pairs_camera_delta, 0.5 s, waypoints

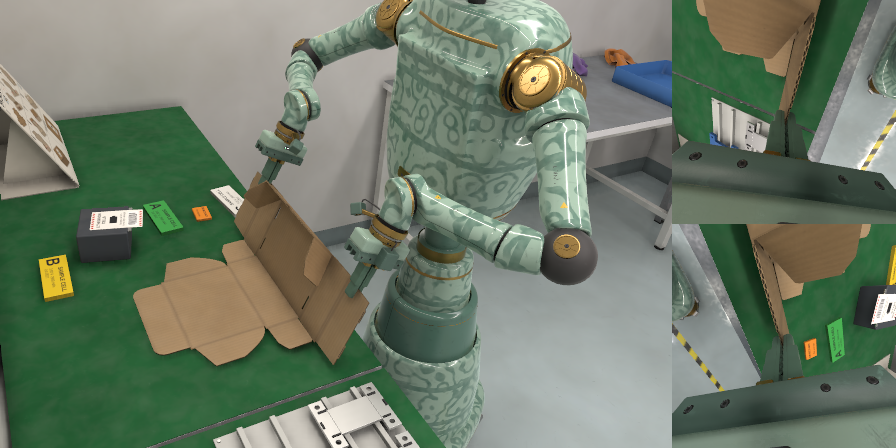R -172 -100 1499, -45 84 30, -76 -18 -62, 2. L 34 127 1176, -45 84 31, 77 19 61, 2. Base. Camera 880, 7 -84 -54

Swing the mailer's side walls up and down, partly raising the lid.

R: position x=+32 y=+40 z=+52 rotation rx=-16.6 ry=-16.8 rz=+24.9 grip=-2 | L: position x=+36 y=+43 z=+49 rotation rx=-15.8 ry=-17.7 rz=+24.9 grip=-2 | base forward=+0 left=+0 turn_left=+0.0
